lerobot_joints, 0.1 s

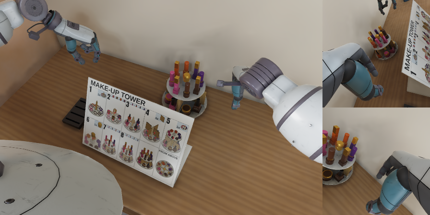R joints 108 53 -85 111 57 -65 51, 755 -169 231, 3 -1 -100, 97 24 3, 46, tips 21 12 153, 22 103 155, 8 54 93. L joints 122 77 -96 105 111 -59 -31, 661 382 287, 0 0 -100, -58 81 0, 14, tips 21 -34 153, 23 -83 155, 9 -55 93. Torso joints 471. Base. Camera 134 -163 923, 54 25 -80, 40 -91 -1
{"right_j1.pos": 107.7, "right_j2.pos": 52.9, "right_j3.pos": -85.2, "right_j4.pos": 111.4, "right_j5.pos": 56.9, "right_j6.pos": -65.0, "right_j7.pos": 50.6, "right_grip.pos": 38, "right_thumb_x.pos": 21.2, "right_thumb_y.pos": 12.4, "right_thumb_z.pos": 153.1, "right_index_x.pos": 21.5, "right_index_y.pos": 103.3, "right_index_z.pos": 154.8, "right_middle_x.pos": 8.1, "right_middle_y.pos": 53.9, "right_middle_z.pos": 93.0, "left_j1.pos": 122.4, "left_j2.pos": 76.7, "left_j3.pos": -95.8, "left_j4.pos": 105.3, "left_j5.pos": 110.7, "left_j6.pos": -58.9, "left_j7.pos": -30.8, "left_grip.pos": 12, "left_thumb_x.pos": 21.3, "left_thumb_y.pos": -34.0, "left_thumb_z.pos": 153.4, "left_index_x.pos": 22.9, "left_index_y.pos": -82.6, "left_index_z.pos": 154.5, "left_middle_x.pos": 8.8, "left_middle_y.pos": -54.6, "left_middle_z.pos": 92.9, "t1.pos": 471.2, "forward.pos": 0.0, "left.pos": 0.0, "turn_left.pos": 0.0}

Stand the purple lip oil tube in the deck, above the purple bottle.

{"right_j1.pos": 107.2, "right_j2.pos": 59.8, "right_j3.pos": -85.3, "right_j4.pos": 114.3, "right_j5.pos": 62.0, "right_j6.pos": -60.8, "right_j7.pos": 42.2, "right_grip.pos": 39, "right_thumb_x.pos": 21.5, "right_thumb_y.pos": 12.6, "right_thumb_z.pos": 153.0, "right_index_x.pos": 21.6, "right_index_y.pos": 103.6, "right_index_z.pos": 154.8, "right_middle_x.pos": 8.1, "right_middle_y.pos": 53.9, "right_middle_z.pos": 92.3, "left_j1.pos": 122.4, "left_j2.pos": 76.7, "left_j3.pos": -95.8, "left_j4.pos": 105.3, "left_j5.pos": 110.6, "left_j6.pos": -58.9, "left_j7.pos": -30.8, "left_grip.pos": 12, "left_thumb_x.pos": 21.4, "left_thumb_y.pos": -33.9, "left_thumb_z.pos": 153.4, "left_index_x.pos": 22.8, "left_index_y.pos": -82.4, "left_index_z.pos": 154.4, "left_middle_x.pos": 8.7, "left_middle_y.pos": -54.7, "left_middle_z.pos": 92.4, "t1.pos": 471.1, "forward.pos": 0.0, "left.pos": 0.0, "turn_left.pos": 0.0}
